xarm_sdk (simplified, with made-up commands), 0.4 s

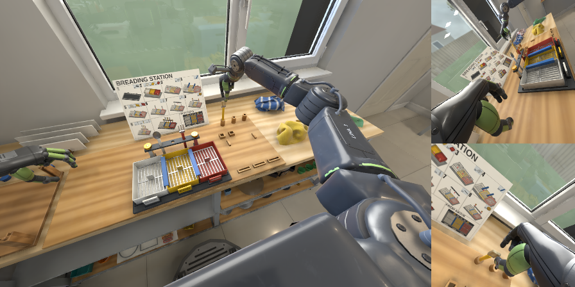R 683 -291 996, -1 1 -100, 100 -4 -1, 12, tips 15 27 124, 16 65 125, 6 44 74, -10 40 66, -21 39 59. L 481 338 980, 14 -20 -97, -56 79 -25, 41, tips 15 -19 124, 24 -75 125, 6 -75 125, -10 -40 66, -21 -39 59. Base. Camera 97 -26 1374, 62 -23 -75, -35 -94 0
right.set_servo_cartesian([682.8, -290.9, 995.6, -179.5, -0.6, 87.5])
right.set_gripper_position(107)
right.move_thumb(15.2, 27.2, 123.9)
right.move_index(15.6, 65.0, 124.6)
right.move_middle(6.4, 43.5, 73.7)
right.move_ring(-10.1, 40.5, 65.8)
right.move_little(-21.3, 39.2, 59.4)
left.set_servo_cartesian([480.6, 338.2, 980.2, -165.6, 0.1, -144.7])
left.set_gripper_position(365)
left.move_thumb(15.1, -18.8, 123.9)
left.move_index(24.1, -74.9, 125.3)
left.move_middle(6.1, -75.0, 125.1)
left.move_ring(-9.8, -40.0, 66.1)
left.move_little(-21.5, -39.4, 59.1)
base.move(0.0, 0.0, 0.0)

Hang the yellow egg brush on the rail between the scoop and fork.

right.set_servo_cartesian([682.1, -290.3, 967.8, -179.5, -0.7, 87.5])
right.set_gripper_position(74)
right.move_thumb(15.3, 28.5, 124.6)
right.move_index(15.6, 65.8, 125.7)
right.move_middle(6.4, 43.4, 74.9)
right.move_ring(-10.0, 40.0, 66.6)
right.move_little(-21.0, 39.2, 60.1)
left.set_servo_cartesian([480.8, 338.0, 980.2, -165.6, 0.1, -144.7])
left.move_thumb(15.2, -18.6, 123.9)
left.move_ring(-9.8, -40.0, 65.5)
left.move_little(-20.8, -39.4, 58.7)
